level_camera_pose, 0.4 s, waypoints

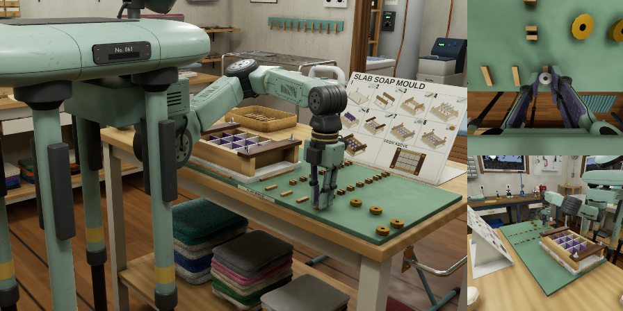R 220 474 1141, 0 100 0, 67 0 -74, 21. Base. Camera 1354, 0 31 95, 100 -1 0
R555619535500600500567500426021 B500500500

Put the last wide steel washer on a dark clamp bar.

R537595552500600500567500426013
